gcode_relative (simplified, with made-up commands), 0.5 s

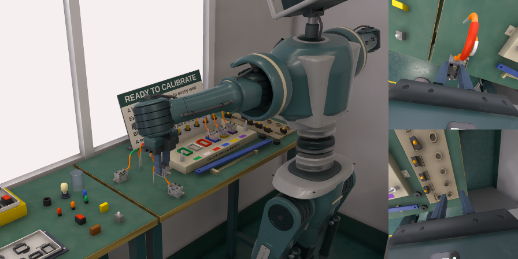R 370 -402 127, 0 -1 -100, 0 -100 1, 31. L 309 334 104, 0 1 -100, 12 -99 -1, 24. Base. Camera -692 1211 849, 64 -65 -42, -71 -70 0

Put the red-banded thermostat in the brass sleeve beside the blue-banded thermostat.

T2 G91 G1 X39.4 Y-99.6 Z24.0 A-0.2 B0.0 C-2.0 S14.9
